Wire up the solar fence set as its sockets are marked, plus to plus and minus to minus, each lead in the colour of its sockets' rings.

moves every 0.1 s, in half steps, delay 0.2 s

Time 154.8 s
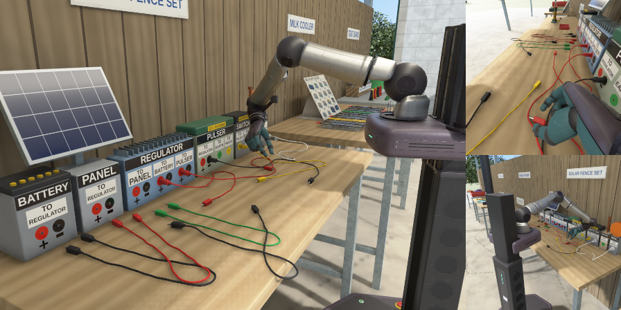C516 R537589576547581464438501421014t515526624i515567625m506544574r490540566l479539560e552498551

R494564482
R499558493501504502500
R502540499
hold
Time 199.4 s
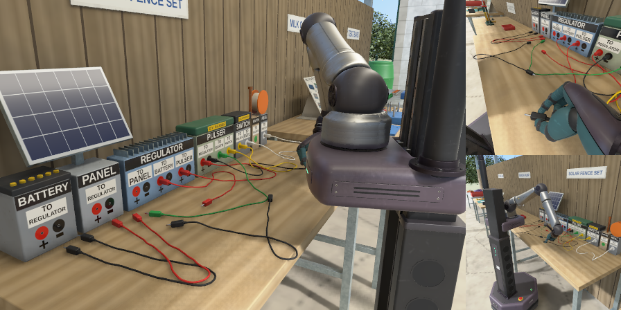C516 R570590534508582443401500485001t515535624i518558625m506544566r490541558l479541553e565484521

R456468496500548500500t503518493m500501498r500501499l500501499
R452478495500548500500
R449486494500548500500
R448490493500548500500r499501499
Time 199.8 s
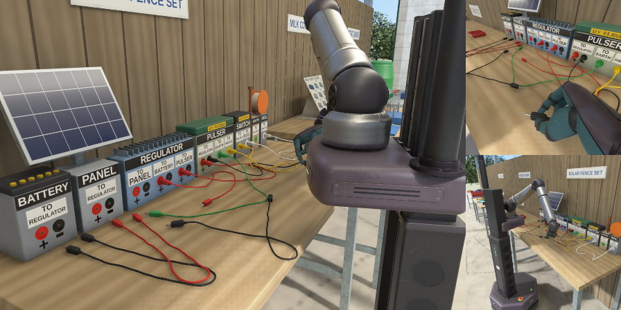C516 R563584533493582443401500513001t515535624i518558625m506544563r490542557l478542551e566475516

R447494494500548500500
R447496494500548500500
R448500493500548500500
R447500491500548500500
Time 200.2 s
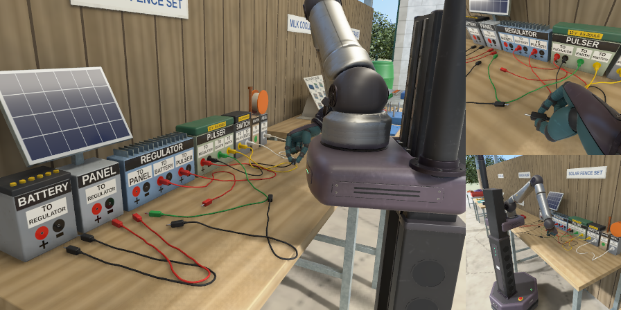C516 R553582533477582447409501541001t515535624i518558625m506545563r490542556l478542551e565469512

R447498491501546502500t504518494r500501500e497468474
R445498492501546502500
R445498492500548500500
R445500492500548500500
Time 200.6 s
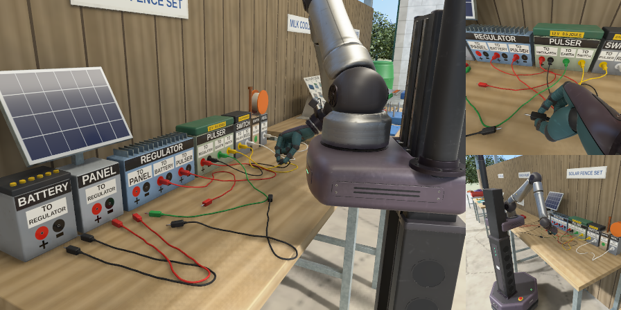C516 R544582532463582456423500564001t516535624i518558625m506545563r490543556l478542551e563464508

R444498491500548500500
R446498489502548499500
R446498489502548499500
R446500489500548500500
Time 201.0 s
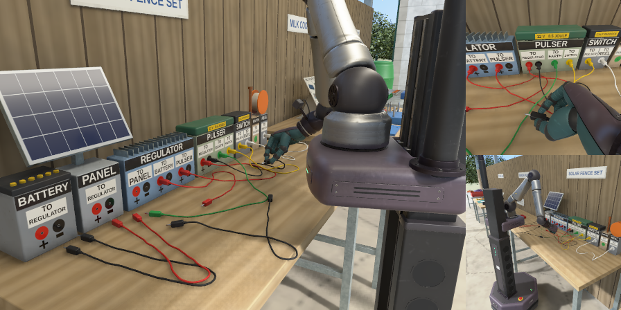C516 R534582531452582468444500583001t516535624i518558625m506545563r490543556l478542551e562460504

R444500491500548500500
R444500491500548500500
R444498491500548500500
R444500491500548500500
